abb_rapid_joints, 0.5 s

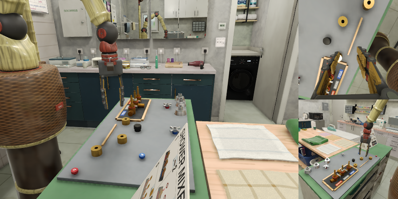R joints 10 19 31 105 1 24 -123, 512 -79 1028, 0 1 -100, -93 -37 -1, 52. Torso joints 411. Base. Camera 777 -818 1307, -14 93 -33, 99 14 -2
MoveAbsJ [9.7,19.0,31.1,105.1,1.1,24.4,-122.6], vmax, fine, tool0;
g_MoveTo 52.0;
Set_torso [411.5];
Set_base [0.0,0.0,0.0];

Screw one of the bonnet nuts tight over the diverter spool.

MoveAbsJ [21.7,23.0,31.6,101.3,0.1,23.4,-142.0], vmax, fine, tool0;
Set_base [0.1,0.0,0.0];
